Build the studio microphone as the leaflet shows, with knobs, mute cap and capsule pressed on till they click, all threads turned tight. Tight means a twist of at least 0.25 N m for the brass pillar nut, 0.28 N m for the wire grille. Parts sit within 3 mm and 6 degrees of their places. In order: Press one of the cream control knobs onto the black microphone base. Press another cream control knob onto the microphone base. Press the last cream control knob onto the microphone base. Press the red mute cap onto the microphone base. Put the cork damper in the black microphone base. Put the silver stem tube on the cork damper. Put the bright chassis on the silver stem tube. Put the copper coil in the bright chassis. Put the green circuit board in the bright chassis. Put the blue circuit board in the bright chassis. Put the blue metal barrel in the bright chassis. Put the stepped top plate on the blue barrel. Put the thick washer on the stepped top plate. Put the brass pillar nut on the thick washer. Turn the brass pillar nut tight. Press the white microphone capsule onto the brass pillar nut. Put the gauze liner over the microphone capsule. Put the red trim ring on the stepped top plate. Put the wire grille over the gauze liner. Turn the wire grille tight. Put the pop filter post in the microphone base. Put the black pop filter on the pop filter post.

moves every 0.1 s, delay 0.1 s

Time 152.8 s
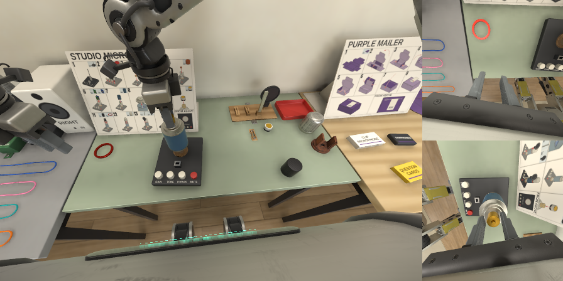C554 R470571321500600500479500598033e532485303 L406573299500600500599500485032e368523237 E494555

R500500501500496500500
R500500501500475500500
R500500500500454500500
R500500500500444500500
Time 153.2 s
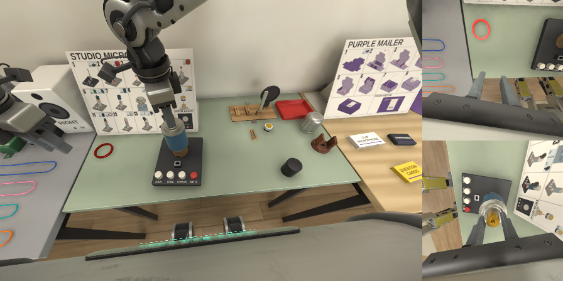C554 R470571321500600500455500589033e533486304 L406573299500600500599500485032e368523237 E494555

R500500500500442500500
R500500500500442500500
R500500501500442500500
R500500500500442500500
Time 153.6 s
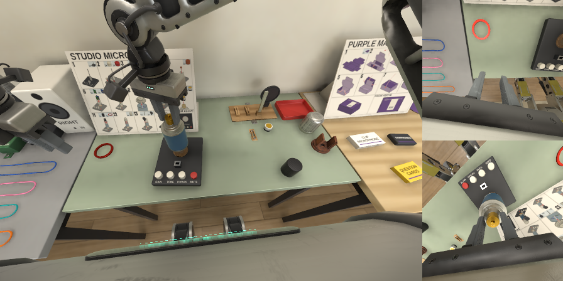C554 R470571321500600500403500523033e537493308 L406573299500600500599500485032e368523237 E494555

R500500500500442500500
R500500500500441500500
R500500500500441500500
R500500500500442501500e504510505
